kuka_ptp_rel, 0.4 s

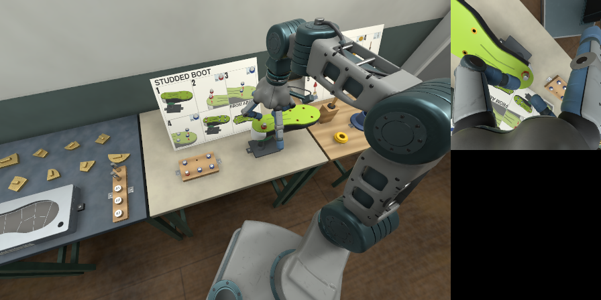R joints 14 -66 10 91 -1 79 -77, 447 252 1016, 0 0 -100, -63 77 0, 31, tips 0 -25 127, 120 0 142, 0 25 127, -119 0 142. Torso joints 535. Base. Head 25 57. Camera 3 193 1493, 49 23 -84, 43 -90 0

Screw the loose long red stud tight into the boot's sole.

PTP_REL {A1 -0.01, A2 -0.03, A3 -0.01, A4 0.01, A5 0.05, A6 0.00, A7 -0.01}
GRIP(37.9)
SET_thumb({thumb_x 0.0, thumb_y -8.9, thumb_z 11.6})
SET_index({index_x -4.3, index_y 0.0, index_z 2.9})
SET_middle({middle_x 0.0, middle_y 8.4, middle_z 11.6})
SET_ring({ring_x 4.3, ring_y 0.0, ring_z 2.6})
